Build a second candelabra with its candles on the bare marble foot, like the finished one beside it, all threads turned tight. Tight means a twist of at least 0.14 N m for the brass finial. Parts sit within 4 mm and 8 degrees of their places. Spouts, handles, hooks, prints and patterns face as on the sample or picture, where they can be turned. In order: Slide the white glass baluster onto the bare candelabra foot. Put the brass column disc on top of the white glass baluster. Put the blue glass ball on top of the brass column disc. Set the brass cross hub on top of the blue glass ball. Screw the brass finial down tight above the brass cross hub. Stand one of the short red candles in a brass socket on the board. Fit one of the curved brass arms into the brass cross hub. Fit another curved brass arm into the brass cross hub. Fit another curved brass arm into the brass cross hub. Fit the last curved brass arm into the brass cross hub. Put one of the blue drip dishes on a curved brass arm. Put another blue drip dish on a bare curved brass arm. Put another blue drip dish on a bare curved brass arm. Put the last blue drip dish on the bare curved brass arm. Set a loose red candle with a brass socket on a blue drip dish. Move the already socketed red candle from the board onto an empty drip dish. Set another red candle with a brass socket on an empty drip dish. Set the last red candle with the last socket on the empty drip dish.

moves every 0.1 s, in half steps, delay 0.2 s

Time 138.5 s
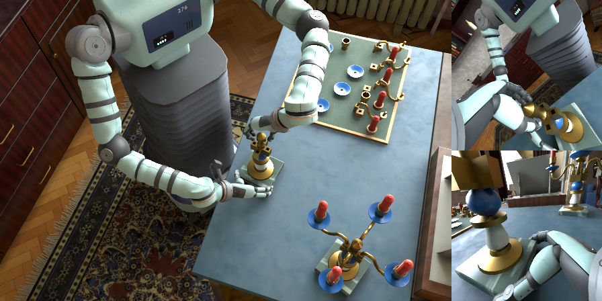C560 R503809400536564568588501452081t521476596i519597599m507597602e401770410 L509759410501600500600499491034t513484605i520438605m505438605e547720476

L502502502500396500500
L500502502500396500500
L498502502498398502500
L498500502498398502500
L498500500500398502500
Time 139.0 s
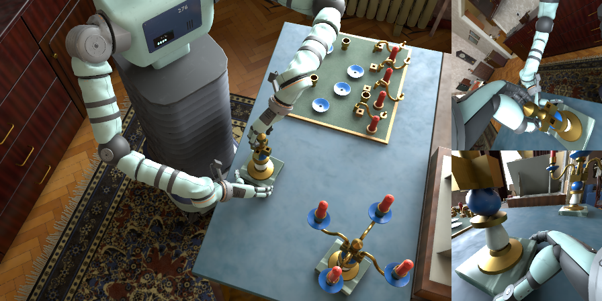C560 R503809400536564568588501452081t521476596i519597599m507597602e401770410 L509759411501600500563499578034t513484605i520438605m505438605e559716491

L498502500500398500500
L498502500500396500500
L498500498498396500500
L498500498498396500500
L500500500500396500500
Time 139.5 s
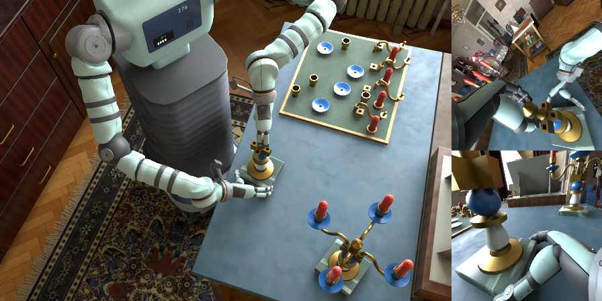C560 R503809400536564568588501452081t521476596i519597599m507597602e401770410 L509759411499600500471499596034t513484605i520438605m505438605e555706485

L500502500502396498500
L500502500502396498500
L498500502500410498500
L498498502500448498500
hold
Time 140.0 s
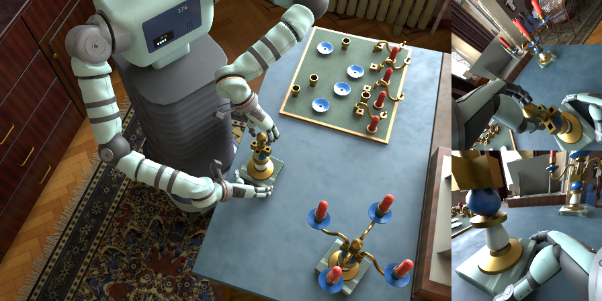C560 R503809400536564568588501452081t521476596i519597599m507597602e401770410 L509759410499600499406500533034t513484605i520438605m505438605e537693468

hold
hold
hold
Lt500495500i500504500m500504500
Lt500494500i500505500m500505500
Lm500505500
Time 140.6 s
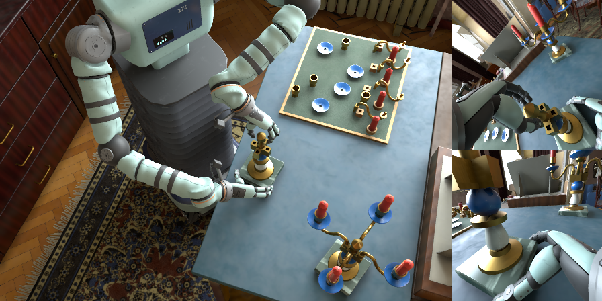C560 R503809400536564568588501452081t521476596i519597599m507597602e401770410 L509759410500600499403500526034t513484605i520438605m505438605e535691467

Lt500495500i500505500m500505500
Lt500500499i500505500m500505500
Li500505500m500503500
Lt500496499i499501499m500501499
Lt500491498i499501499m500502498
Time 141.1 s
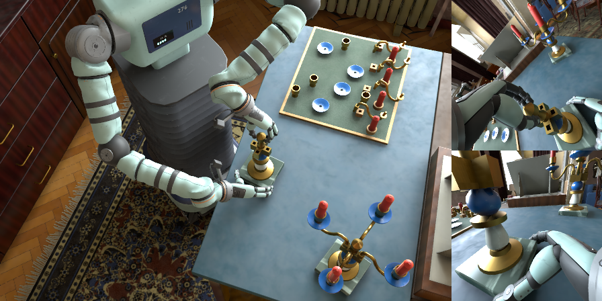C560 R503809400536564568588501452081t521476596i519597599m507597602e401770410 L509759410500600500403500526023t513480604i521445606m505444606e535691467

L500502502500512500500m500502499
L500502502500552500500t501492499
L500504502500586500500t501493499i500503499
L502504502500600500500t500494499m500503499
L502504502500604500500
L500504502500604500500
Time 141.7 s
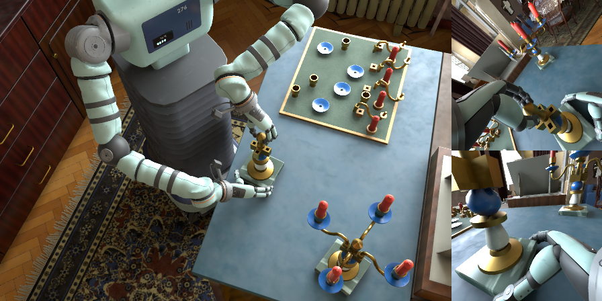C560 R503809400536564568588501452081t521476596i519597599m507597602e401770410 L508759410500600500425500566021t514478604i520444605m505444605e548700476

L500504502500604500500
L500504502500604502500t496495499
L500504502500604502500
L500504502500602502500
L496504501500602502500
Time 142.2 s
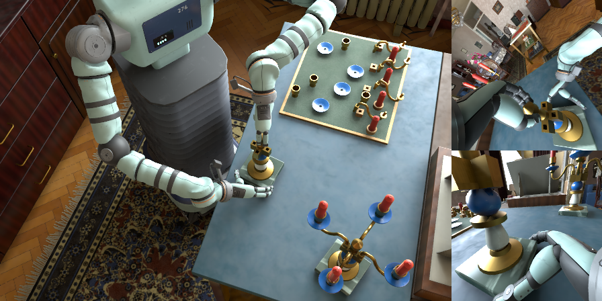C560 R503809400536564568588501452081t521476596i519597599m507597602e401770410 L509759411501600501513499599021t516477604i521443605m505444605e559711491

L496504501500604502500
L493502503502604502500
L493502505502604502500
L493502505502606502500i499507499m501499501
L493502505502606502500i499505499
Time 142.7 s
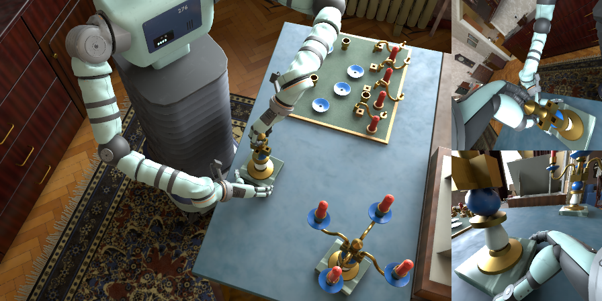C560 R503809400536564568588501453081t521476596i520597599m507597602e401770410 L509759410501600500589499545020t513476604i520442605m505446604e555719485

L495502507502592500500i499507499
L497502506500554500500
Li500506499
Lt497495499i500505499
hold
